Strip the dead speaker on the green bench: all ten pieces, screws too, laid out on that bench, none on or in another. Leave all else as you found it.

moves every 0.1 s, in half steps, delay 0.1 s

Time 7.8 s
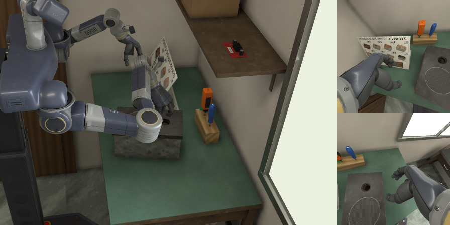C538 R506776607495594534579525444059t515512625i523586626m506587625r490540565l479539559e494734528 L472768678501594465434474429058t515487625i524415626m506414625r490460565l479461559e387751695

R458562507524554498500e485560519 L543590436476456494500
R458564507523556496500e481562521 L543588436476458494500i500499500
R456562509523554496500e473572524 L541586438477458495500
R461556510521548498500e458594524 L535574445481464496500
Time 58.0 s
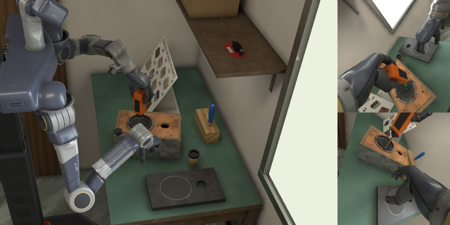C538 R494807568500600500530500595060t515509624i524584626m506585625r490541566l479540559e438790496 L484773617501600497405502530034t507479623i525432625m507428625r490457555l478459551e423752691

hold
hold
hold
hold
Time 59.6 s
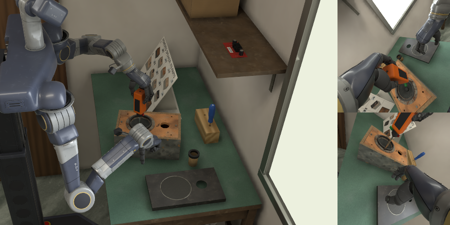C538 R494807568500600500530500595060t515509624i524584626m506585625r490541566l479540559e439790496 L484772617501600497405502530034t507479623i525432625m507428625r490456555l478459551e423751691

hold
hold
hold
hold
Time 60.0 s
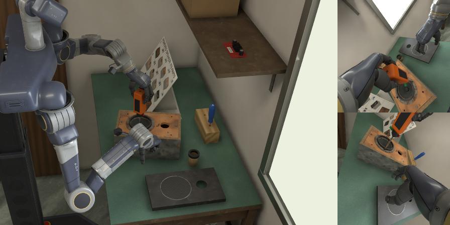C538 R494807568500600500530500595060t515509624i524584626m506585625r490541566l479540559e439790496 L484772617501600497405502530034t507479623i525432625m507428625r490456555l478459551e423751691

hold
hold
hold
hold
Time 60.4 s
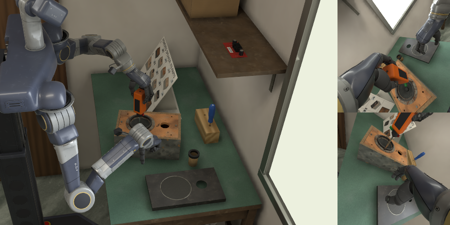C538 R494807568500600500530500595060t515509624i524584626m506585626r490541566l479540559e439790496 L484772617501600497405502530034t507479623i525432625m507428625r490456555l478459551e423751691

hold
hold
hold
L499500501
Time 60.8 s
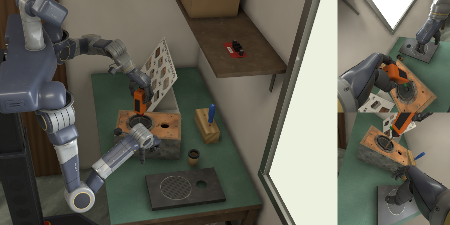C538 R494807568500600500530500595060t515509624i524584626m506585625r490541566l479540559e439790496 L484772617501600497405502530034t507479623i525432625m507428625r490456555l478459551e423751691

L504478504500498503500e512480505
L532464510499488499500e525472499
L556460519500478497500e538468494
L573468524500472500500e545472487
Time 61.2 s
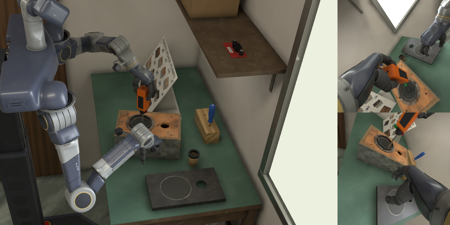C538 R494807569500600500530500595060t515509624i524584626m506585625r490541566l479540559e439790496 L489768619500600497403501525034t508479623i525432625m507428625r490457556l478459551e426748691

L585476529500468500500e546474483
L592490530500466497500e543480480
L590506532500466497500e539486479
L586518531500468497500e535494477
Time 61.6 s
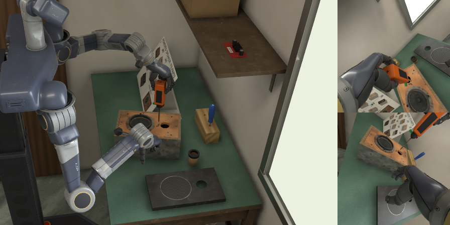C538 R494807568500600500530500595060t515509624i524584626m506585625r490541566l479540559e438790496 L508765626501600497400501501034t508479623i525432625m507428625r490457556l478459551e436742687

L579524527500470497500e533498476
L560520520500476497500
L542514514501484499500
L519506506
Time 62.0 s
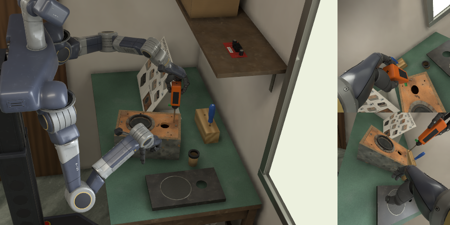C538 R494807568500600500530500595060t515509624i524584626m506585626r490541566l479540559e438790496 L524769632502600497402501481034t508479623i525432625m507428625r490457556l478459551e443742683

L504500501
hold
hold
L497502500
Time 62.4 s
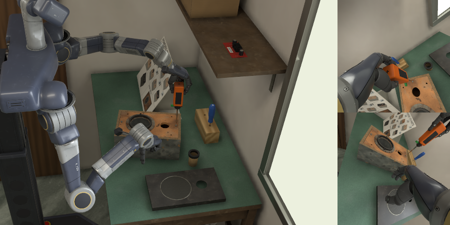C538 R494807568500600500530500595060t515509624i524584626m506585626r490541566l479540559e438790496 L526770632502600497402502479034t508479623i525432625m507428625r490457556l478459551e444742681

L497506500
L497510500
L499512499
L499516499
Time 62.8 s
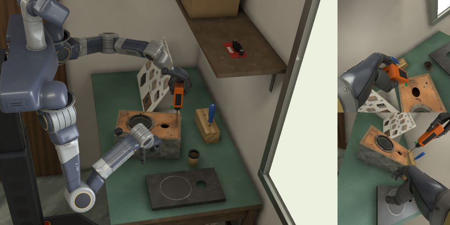C538 R494807568500600500530500595060t515509624i524584626m506585626r490541566l479540559e438790496 L526772632502600497402502479034t508479623i525432625m507428625r490457556l478459551e444743681

L497516500
L497512500
L497516500
hold
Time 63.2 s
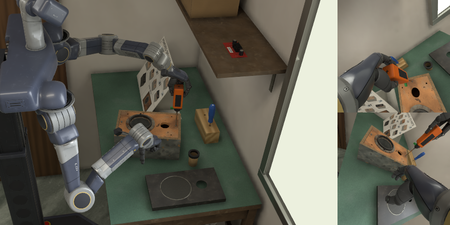C538 R493807568500600500530500595060t515509624i524584626m506585626r490541566l479540559e438790496 L526774632503600497402503479034t507479623i525432625m507428625r490457555l478459551e443744681

hold
hold
hold
hold
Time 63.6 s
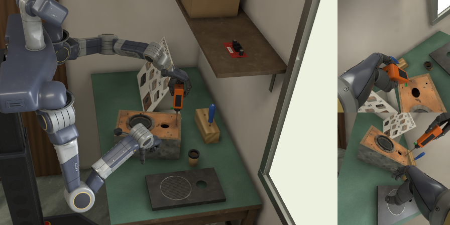C538 R494807568500600500530500595060t515509624i524584626m506585625r490541566l479540559e438790496 L526774632503600497402502479034t507479623i525432625m507428625r490457555l478459551e443744681

hold
hold
hold
hold
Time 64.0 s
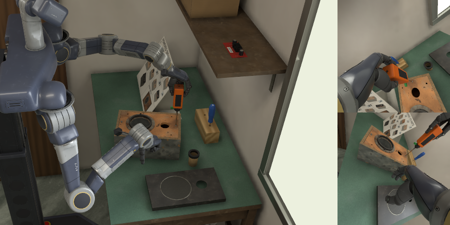C538 R494807568500600500530500595060t515509624i524584626m506585625r490541566l479540559e438790496 L526774632503600497402503479034t507479623i525432625m507428625r490457555l478459551e443744681

hold
hold
hold
hold
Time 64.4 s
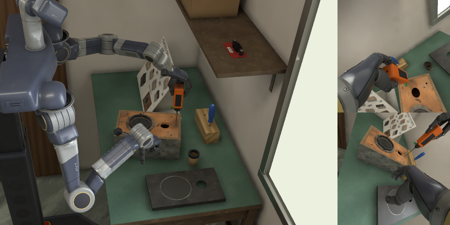C538 R494807568500600500530500595060t515509624i524584626m506585626r490541566l479540559e438790496 L526773632503600497402503479034t507479623i525432625m507428625r490457555l478459551e443744681

L497520500
hold
hold
hold
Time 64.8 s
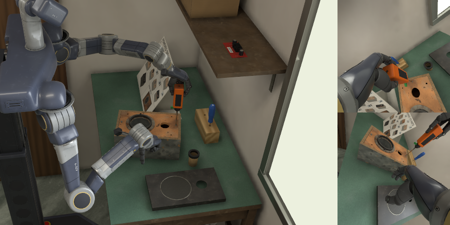C538 R493807568500600500530500595060t515509624i524584626m506585626r490541566l479540559e438790496 L526773632503600498402503479034t507479623i525432625m507428625r490457555l478459551e444744681

hold
hold
hold
hold
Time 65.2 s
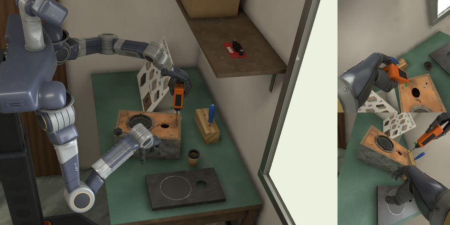C538 R493807568500600500530500595060t515509624i524584626m506585626r490541566l479540559e438790496 L526773632503600498402503479034t507479623i525432625m507428625r490456555l478459551e444744681

hold
hold
hold
hold
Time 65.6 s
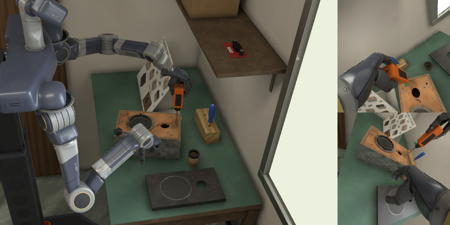C538 R494807568500600500530500595060t515509624i524584626m506585625r490541566l479540559e438790496 L526773632503600498402503479034t507479623i525432625m507428625r490456555l478459551e444744681

hold
hold
hold
hold
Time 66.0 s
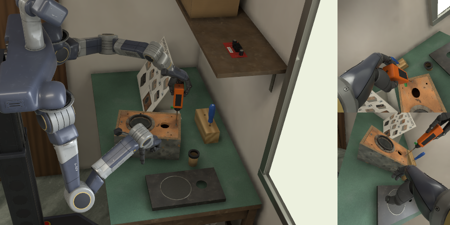C538 R494807568500600500530500595060t515509624i524584626m506585626r490541566l479540559e438790496 L526773632503600497402503479034t507479623i525432625m507428625r490456555l478459551e444744681

hold
hold
hold
hold
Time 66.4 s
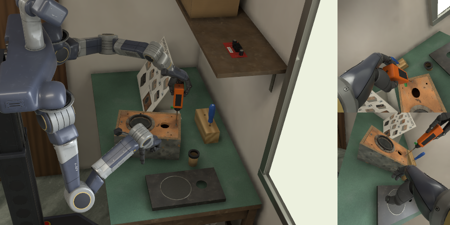C538 R494807568500600500530500595060t515509624i524584626m506585626r490541566l479540559e438790496 L526773632503600497402503479034t507479623i525432625m507428625r490456555l478459551e444744681

hold
hold
hold
hold
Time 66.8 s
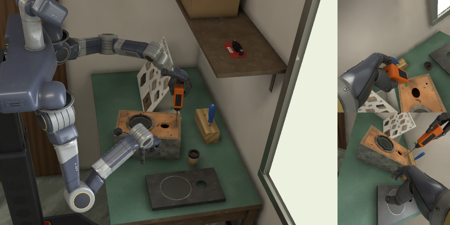C538 R494807568500600500530500595060t515509624i524584626m506585626r490541566l479540559e438790496 L526773632503600497402503479034t507479623i525432625m507428625r490456555l478459551e444744681

hold
hold
hold
hold
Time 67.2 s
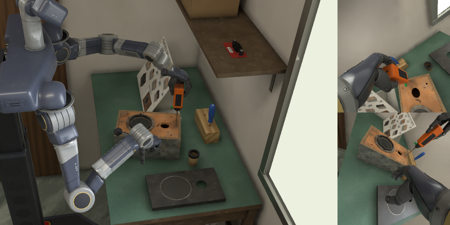C538 R494807568500600500530500595060t515509624i524584626m506585626r490541566l479540559e438790496 L526773632503600497402503479034t507479623i525432625m507428625r490456555l478459551e444744681

hold
hold
hold
hold
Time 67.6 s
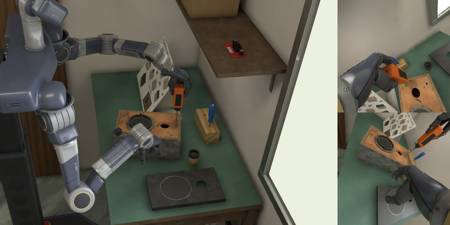C538 R494807568500600500530500595060t515509624i524584626m506585625r490541566l479540559e438790496 L526773632503600497402503479034t507479623i525432625m507428625r490456555l478459551e444744681

L496502502
L496480507e499486507
L493462529499498499500e488476519
L484450553
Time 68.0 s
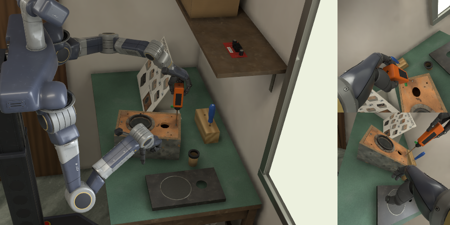C538 R494807568499600500530500595060t515509624i524584626m506585626r490541566l479540559e439790496 L526771634502600497402502479034t508479623i525432625m507428625r490457556l478459551e444743681

L477450572
L478454580
L485460587500498500500
L496468586e467484524
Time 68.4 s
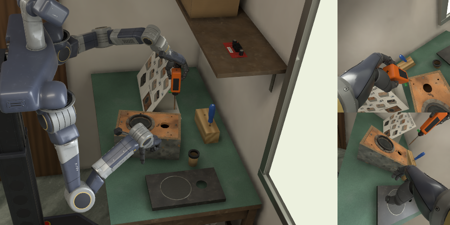C538 R494807568500600500530500595060t515509624i524584626m506585625r490541566l479540559e438790496 L522761650503600497402502478034t508479623i525432625m507428625r490457556l478459551e436739688

L521490577e488486510
L546512565e510496495
L564534543503498500500e528506482
L572546526e543508471
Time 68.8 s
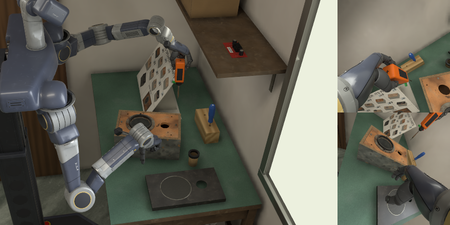C538 R494807569500600500530500595060t515509624i524584626m506585626r490541566l479540559e438790496 L529761666503600497403502477034t508479623i525432625m507428625r490457556l478459551e433738691

L575552513e545510466
L574552511e549508461
L574552511e552504456
L575550513e557500447
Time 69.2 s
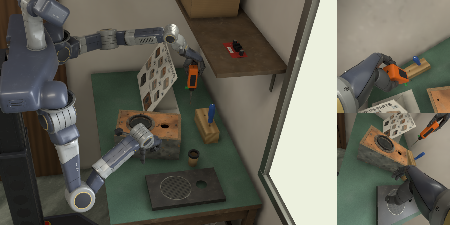C538 R494807568500600500530500595060t515509624i524584626m506585626r490541566l479540559e438790496 L546773671502600497403501477034t508479623i525432625m507428625r490457556l478459551e442739684

L574548511e560498438
L565544509500498497500e557496436
L547532505e547490446
L528518502
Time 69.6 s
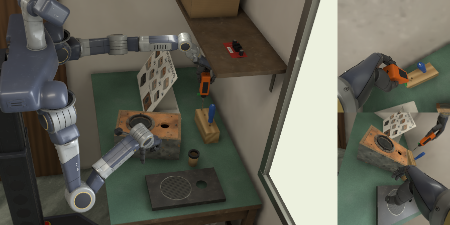C538 R494807568500600500530500595060t515509624i524584626m506585626r490541566l479540559e438790496 L561784674502600497403501476034t508479623i525432625m507428625r490457556l478459551e454739672

L513506498
hold
hold
hold
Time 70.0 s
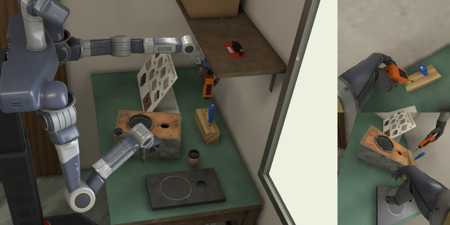C538 R494807568500600500530500595060t515509624i524584626m506585626r490541566l479540559e438790496 L564786674503600497403502476034t508479623i525432625m507428625r490457556l478459551e458738667

hold
hold
L497494497
hold
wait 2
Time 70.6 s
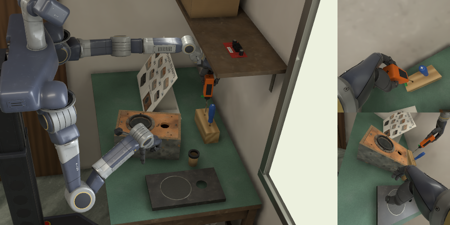C538 R494807568500600500530500595060t515509624i524584626m506585626r490541566l479540559e438790496 L564786674503600497403502476034t508479623i525432625m507428625r490457556l478459551e458738667

L497504497501502501500
L497514497500504503500
L497516497
L497516497
L496518499t510451478i496523492
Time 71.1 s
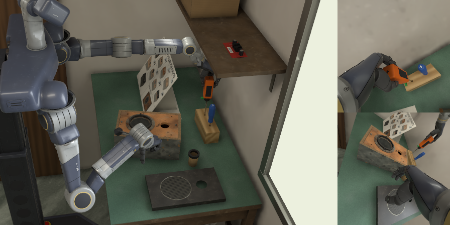C538 R494807568500600500530500595060t515509624i524584626m506585626r490541566l479540559e438790496 L564788674502600497402501478034t508479623i525432625m507428625r490457556l478459551e459738665

L494524497
L496532499
L496538499
L496542499
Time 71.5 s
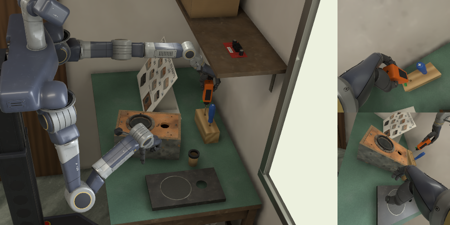C538 R494807568500600500530500595060t515509624i524584626m506585625r490541566l479540559e438790496 L564795674502600497402501478034t507479623i525431625m507428625r490457556l478459551e459741663

L494540497
L494530497
L494518497
L494506497
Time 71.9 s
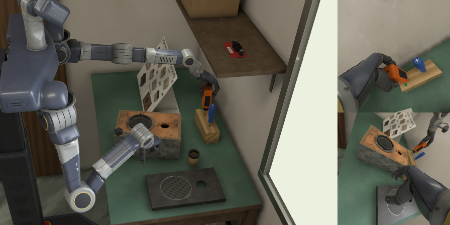C538 R494807568500600500530500595060t515509624i524584626m506585626r490541566l479540559e438790496 L564804674502600497402501478034t507479623i525431625m507428625r490457556l478459551e460744660

hold
hold
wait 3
L493496499
hold
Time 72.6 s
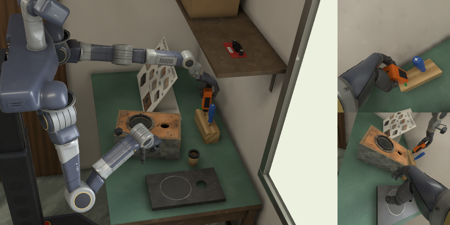C538 R494807568500600500530500595060t515509624i524584626m506585626r490541566l479540559e438790496 L564805674502600497403501478034t507479623i525431625m507428625r490457556l478459551e460744660

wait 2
Lt505473493i498512497m499514496
Lt501500500i500501500m500501500
Lt500501500i500499500m500499500
Lt500502500i500497500m500497500
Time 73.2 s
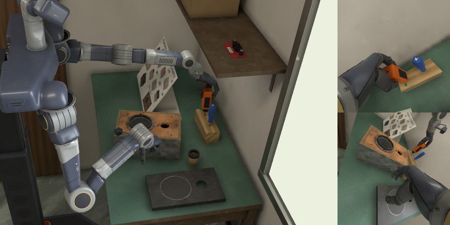C538 R494807568500600500530500595060t515509624i524584626m506585625r490541566l479540559e438790496 L564805674502600497403501478036t507480624i525431625m507427626r490457556l478459551e460744660

Lt500502500i500496500m500496500
L496498499t502507500i500492500m500493500r500501502l500501501
Lt505508500i499491500m499491500r500504504l501503503
Lt506504501i499494500m499496500r500501505l501502505
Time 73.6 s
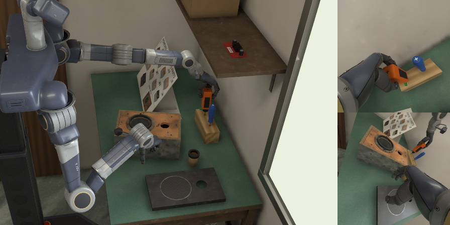C538 R494807568500600500530500595060t515509624i524584626m506585625r490541566l479540559e438790496 L564805674502600497403501478045t507484624i525426625m507422626r490457556l478459551e460744660

Lt505500501m499501500r500501503
Lt504498501r500500506
Ll500500502
Lr500501504
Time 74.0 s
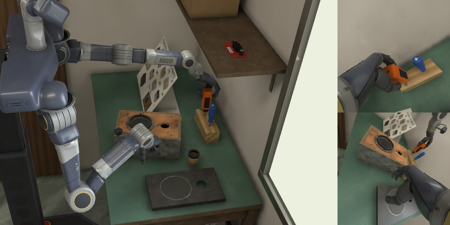C538 R494807568500600500530500595060t515509624i524584626m506585625r490541566l479540559e438790496 L564805674502600497403501478053t513488625i524420625m506419626r490459561l479461556e460744660

Lr500500502l500500502
Lr500500502
Lr500500502l500500502
Rt500499500i500501500m500499500
Rt500495501i498506501m499488496
Rt500487500i495514500m499470481
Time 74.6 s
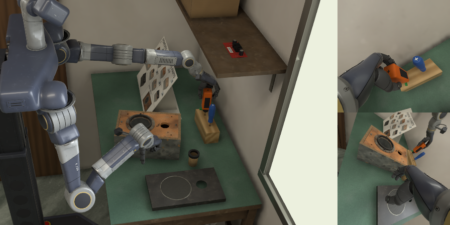C538 R494807568500600500530500595060t515509624i524585626m506585626r490541566l479540559e438790496 L564805674502600497403501478052t515487625i524420625m506420626r490460567l478461559e460744660

Rt500482499i494518499m499465463 Ll501500500
Rt500484498i493514497m500474461
Ri497507498m501488473
Ri498503499m501496485
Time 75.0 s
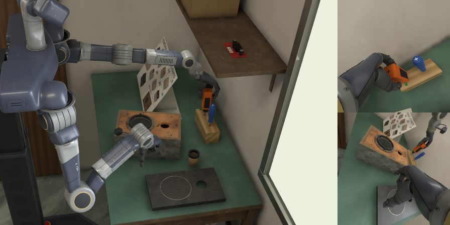C538 R494807568500600500530500595069t515491624i518603625m505547590r490541566l479540559e438790496 L564805674502600497403501478052t515487625i524420625m506420626r490460567l479461559e460744660

Ri499501500m501499492
hold
Lr500500499
R492500509t500508502i500492502 L494486497
